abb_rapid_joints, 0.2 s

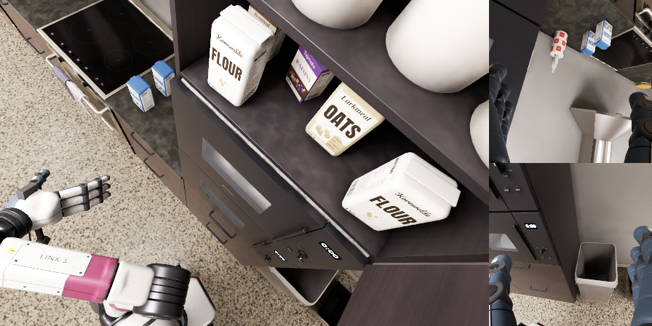R joints 157 101 89 143 109 73 -58, 335 -297 1412, 83 43 -36, 43 -90 -7, 126, tips 0 -75 145, 23 74 147, 0 74 147, -23 74 147. L joints 148 -16 -139 108 -118 105 18, 145 489 1555, 60 46 -65, -69 71 -13, 126, tips 0 76 145, 23 -74 147, 0 -74 147, -23 -74 147. Torso joints 311. Camera 288 175 2212, 33 21 -92, 82 -55 17
T_ROB_R: MoveAbsJ [156.9,101.2,88.9,142.7,108.8,73.1,-57.6], vmax, fine, tool0;
T_ROB_R: g_MoveTo 126.1;
T_ROB_R: Set_thumb [0.0,-75.3,145.1];
T_ROB_R: Set_index [23.0,73.6,146.8];
T_ROB_R: Set_middle [0.0,73.6,146.8];
T_ROB_R: Set_ring [-23.0,73.6,146.8];
T_ROB_L: MoveAbsJ [148.1,-16.1,-138.9,108.1,-118.4,105.3,18.0], vmax, fine, tool0;
T_ROB_L: g_MoveTo 126.1;
T_ROB_L: Set_thumb [0.0,75.8,144.9];
T_ROB_L: Set_index [23.0,-74.1,146.5];
T_ROB_L: Set_middle [0.0,-74.1,146.5];
T_ROB_L: Set_ring [-23.0,-74.1,146.5];
Set_torso [311.4];

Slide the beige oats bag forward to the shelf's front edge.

! wait
